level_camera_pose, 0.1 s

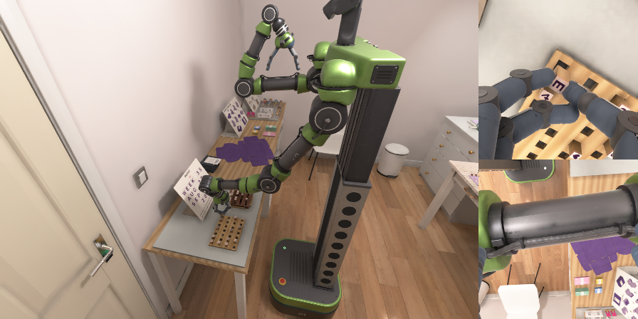R 209 244 1182, 0 100 0, -98 0 22, 126, tips 0 -75 146, 12 74 147, -12 74 147. L -133 965 901, -5 100 1, 98 5 21, 0, tips 0 12 145, 12 -11 145, -12 10 129. Base. Camera 1831, -2 56 83, 100 3 0
R552561546500600500402500522126t500500500i500500500m500500500 L467741475495600501598505521000t500500500i500500500m500500500 B500500500

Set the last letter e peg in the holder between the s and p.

L469737478495600501598504521000t500492497i500507497m500502499
